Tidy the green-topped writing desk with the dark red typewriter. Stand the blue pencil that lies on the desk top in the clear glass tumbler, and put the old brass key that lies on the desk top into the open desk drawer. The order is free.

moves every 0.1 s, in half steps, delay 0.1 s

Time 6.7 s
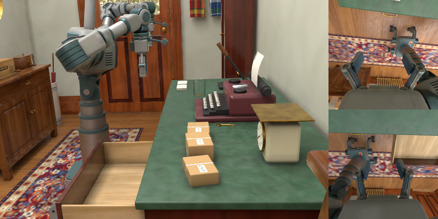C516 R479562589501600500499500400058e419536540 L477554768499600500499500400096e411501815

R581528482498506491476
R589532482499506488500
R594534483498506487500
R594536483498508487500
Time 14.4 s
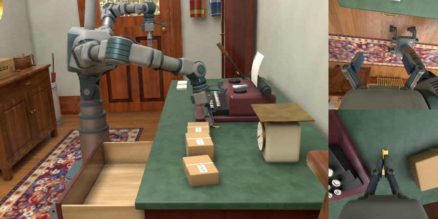C516 R542613577525596489459500409002e456535554 L477554768499600500499500400096e410501815

hold
hold
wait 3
R496502498500500500529
R494498499
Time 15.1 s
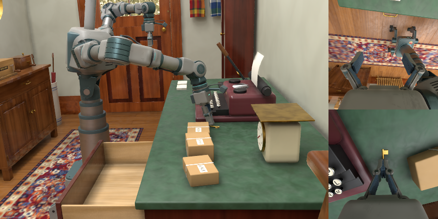C516 R542613577525596489459500409000e456535554 L477554768499600500499500400096e410501815

R493490500501494504500
R491482502502488509500
R488484504505482514500
R485488506506476518500
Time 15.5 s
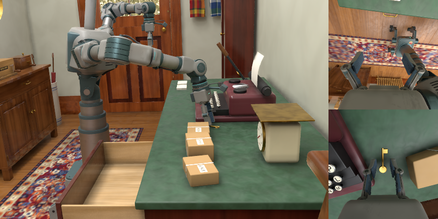C516 R541611577522597490463499407035e456534554 L477554768499600500499500400096e410501815

R482492506504474519500
R480496507504474519500
R481498504504478519500
R482498503502482516500
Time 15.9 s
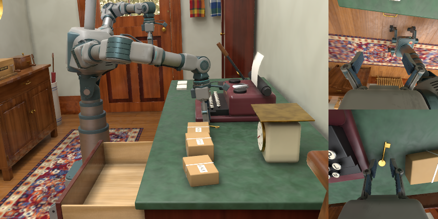C516 R538609578510599497481499402035e457534555 L477554768499600500499500400096e410501815

R485500503501486512500
R486500505503490508500
R490500503
hold
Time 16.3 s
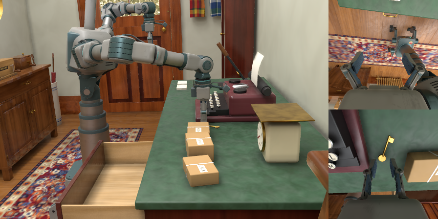C516 R536609579501600500492500400035e458534556 L477554768499600500499500400096e410501815

hold
hold
R497502500
R498506501498500501500
R498508501
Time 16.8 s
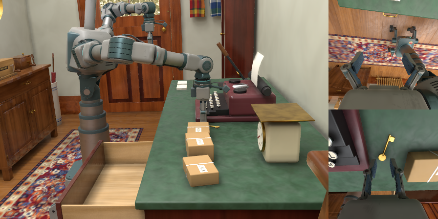C516 R535609579500600500492500400035e458534556 L477554768499600500499500400096e410501816

R497508502
R496510501
R496510501
R497510500
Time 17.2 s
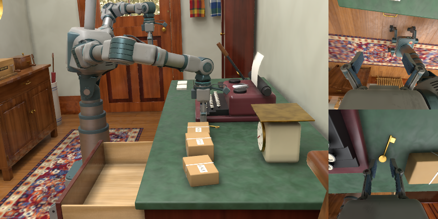C516 R535611579500600500493500400035e459535557 L477554768499600500499500400096e410501816

R497510500
R496510501
R496510501
R497512500
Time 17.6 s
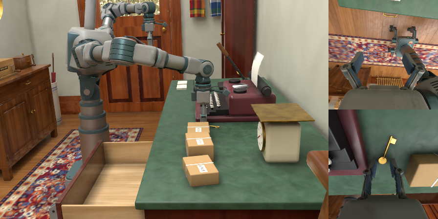C516 R535613579500600500493500400035e460536557 L477554768499600500499500400096e410501816

R497512500
R496512501
R496500501 L496502501
hold
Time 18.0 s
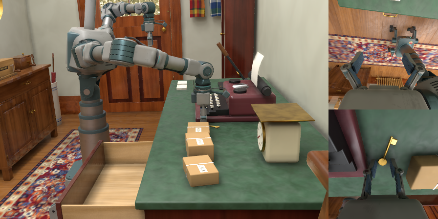C516 R535614579500600500493500400035e460537557 L477554768499600500499500400096e410501816

hold
hold
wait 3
R498500501499498498465
hold
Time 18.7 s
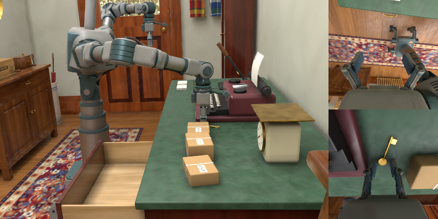C516 R535614579500600500492500400035e460537557 L477554768499600500499500400096e410501815

R497500500500500500500
hold
hold
hold
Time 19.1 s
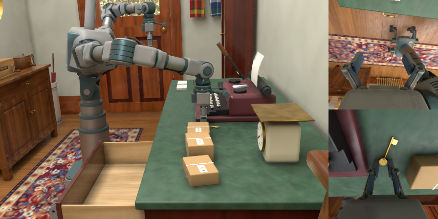C516 R536614579500600500493500400021e460536557 L477554768499600500499500400096e410501815

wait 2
R494480499
R490454497
R484430492
R474420485500502500500
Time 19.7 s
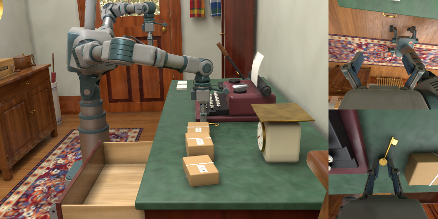C516 R535610579500600500493500400021e458535556 L477554768499600500499500400096e410501815

R456422470498508501500
R440426460500514503500
R429440451501520502500
R420456445501524502500
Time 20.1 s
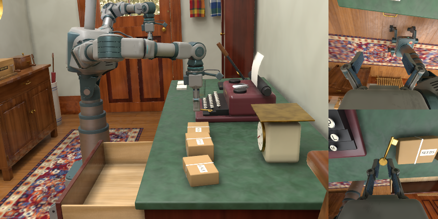C516 R527593573501600499488499401021e448532550 L477554768499600500499500400096e410501816

R413470440500526503500e435514473
R412478438500526503500e436518477
R412486441500526503500
R410494439500526503500
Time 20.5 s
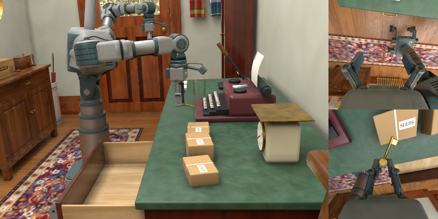C516 R509585561501600500470500405021e429536542 L477554768499600500499500400096e410501816

R410502439500524503500
R409510438500524503500
R413520440498526501500
R416530443498526501500
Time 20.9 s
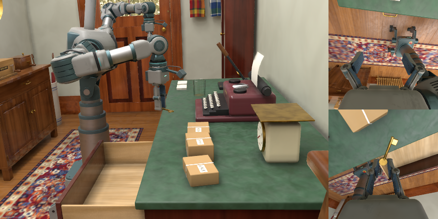C516 R490585548500600500453500412021e410548539 L477554768499600500499500400096e410501815

R420546445498526501500
R426560450501524502500
R435572459501522502500
R443582463498518501500
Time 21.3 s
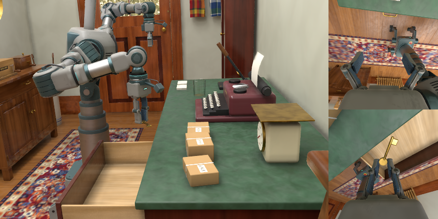C516 R474595536500600500437500422021e394558541 L477554768499600500499500400096e411501815

R453590470497510500500
R462596476e483514507
R470600483e494514505
R477602489e503506500
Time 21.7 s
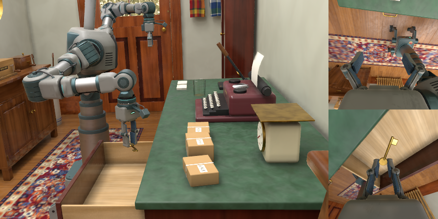C516 R463614529499600500431499428021e384563545 L477554768499600500499500400096e411501815

R484596495e515492494
R488586497e528478487
R492570499e537468483
R494556499e540468483
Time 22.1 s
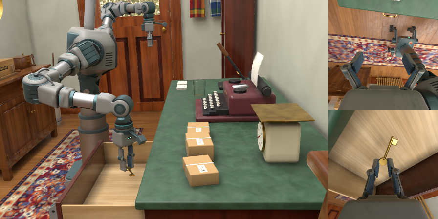C516 R460635526499600499431499428021e383563545 L477554768499600500499500400096e411501815

R498538501502500499500e541474485
R497524502e532482489
R497512502e528490491
hold
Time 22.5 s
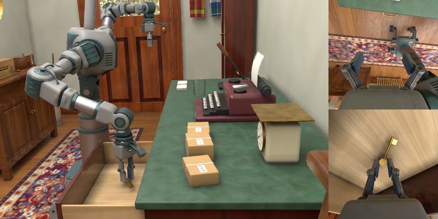C516 R460644526499600500431499428021e387558543 L477554768499600500499500400096e411501815

hold
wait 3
R501498504
hold
hold
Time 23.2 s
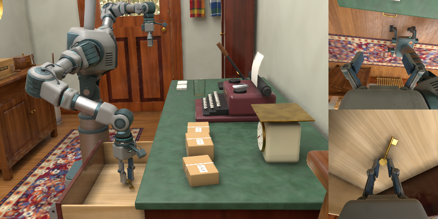C516 R460645526499600500431499428021e387558543 L477554768499600500499500400096e411501815

hold
R497500502
R497504502499502498500
R497506502e524484492
R497508502e530480490
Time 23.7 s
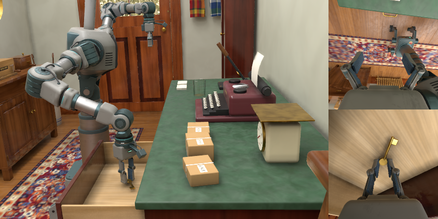C516 R460645526500600499430499428021e387558543 L477554768499600500499500400096e411501815

R498510501e533484491
R498512501e531488492
R498510501e531488492
R498498501e519496496
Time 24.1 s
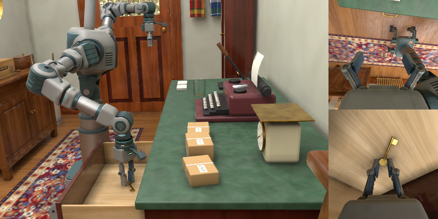C516 R460647526500600499430499428021e389555542 L477554768499600500499500400096e411501815

hold
R498500501
hold
hold
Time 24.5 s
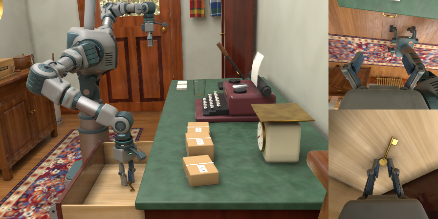C516 R460647526500600499430499428021e389555542 L477554768499600500499500400096e411501815

hold
R497498502500500500518
hold
hold
hold
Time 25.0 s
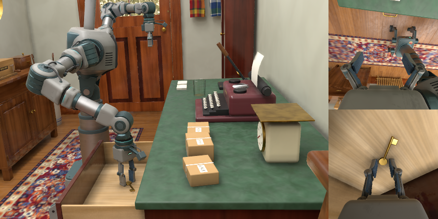C516 R460647526500600499430499428038e389555542 L477554768499600500499500400096e411501815

hold
R500494503
R500482503
R497462502e509486496
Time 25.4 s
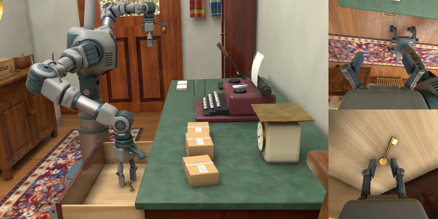C516 R460646526500600499430499428039e389555542 L477554768499600500499500400096e411501815

R497442502
R500426503
R501414502
R500408500
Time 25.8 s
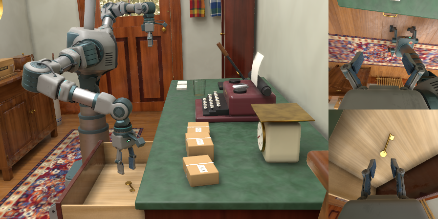C516 R460632527500600499430500428039e385553543 L477554768499600500499500400096e411501815

R498408501e500502500
R498406501e508504497
R501406502e512498493
R500414500e518494491
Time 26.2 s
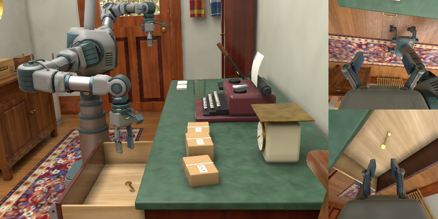C516 R460612526500600499430500429039e380553545 L477554768499600500499500400096e411501815

R498424501e523494491
R498440501
R498460501
R498478501
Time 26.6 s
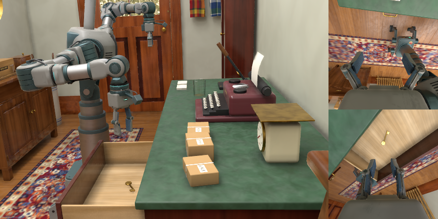C516 R460597527500600499430500429039e380553544 L477554768499600500499500400096e411501815

hold
hold
hold
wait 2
B504495495
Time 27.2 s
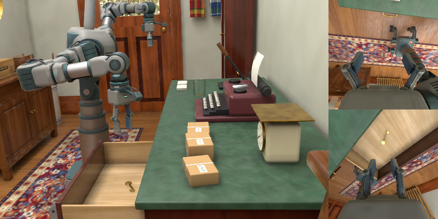C516 R460596526500600500430500429039e381552544 L477554768499600500499500400096e411501815

B512486488
B519477480
B525468473
B531461466
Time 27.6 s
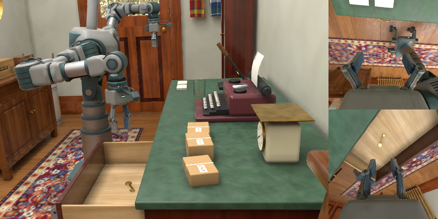C516 R459595519500600499427499432039e381552540 L486555759499600499494499400096e419501810

B536455462
B539452458
B541449455
B541449454
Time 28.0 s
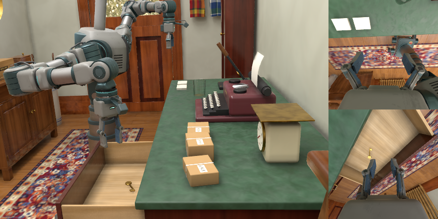C516 R453596491500600500419500441039e379552523 L509554726499600501483500402096e447500786

B541450456
B538453459
B535457462
B530463467
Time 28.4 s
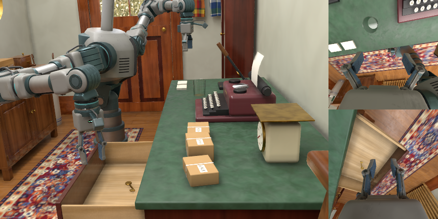C516 R444596463500600500412500452039e374552505 L530554689499600501470500405096e477501757

B524471474
B517479481
B509489489
hold
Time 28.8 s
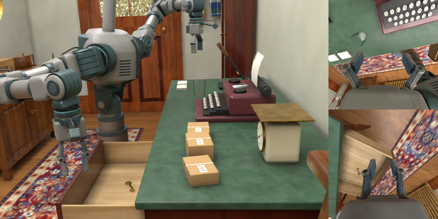C516 R437596449500600500409500458039e371552493 L538554669499600501463501407096e493501737

hold
hold
hold
hold
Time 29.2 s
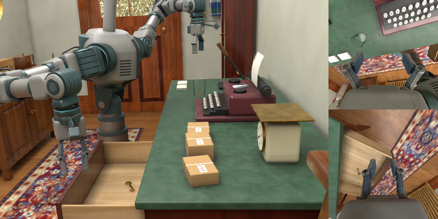C516 R438595449500600499409499458039e370552492 L539555669499600500463500407096e495500735

hold
hold
hold
hold
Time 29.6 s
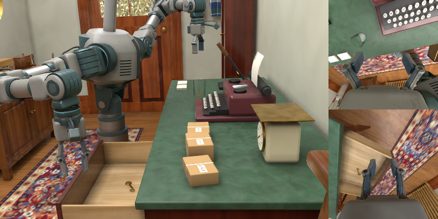C516 R437596449500600500409500458039e371552492 L539554669499600501463500407096e495499734

hold
L517508504500496500460
L538516508500490500460
L547520509499480502460
L544520509497470501460
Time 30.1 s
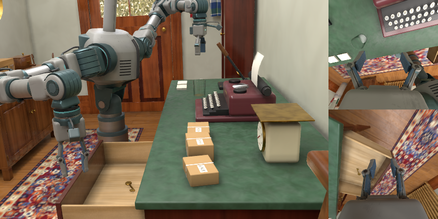C516 R437596449500600500409500458039e371552492 L543556669499600500467500406080e497500734

L538518508497464501473
L533516507497462501500
L534516506497462501500
L533514504496462500500
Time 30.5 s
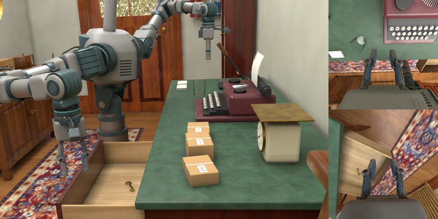C516 R438596449500600500409499458039e371552492 L552561672497600498491498400034e500499732

L532514506494462501500
L532514506496462502500
L532514506497462501500
L532516506497462501500
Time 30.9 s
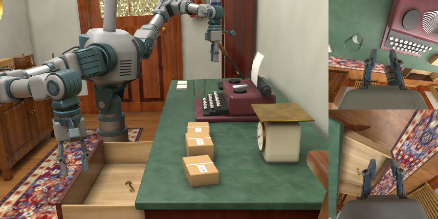C516 R438596449500600500409500458039e371552492 L560564673496600494519495402034e503498730

L532516506497462501500e522494481
L532516506497462501500e523494479
L530516505497462501500e525498483
L530516505496462502500e527502484
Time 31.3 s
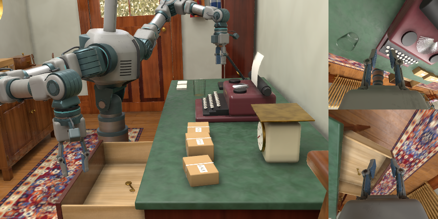C516 R438596449500600500409499458039e371552492 L568568675497600492546494412034e506497726

L532516506494462501500
L532516506496462500500
L532516506497462501500
L530516505497462501500
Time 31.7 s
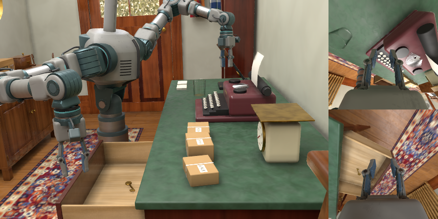C516 R438596449500600500409499458039e371552492 L575572676498599488570493429034e510497724

L530518505496462502500
L530518505496462502500
L530518505497462501500
L530518505497462501500
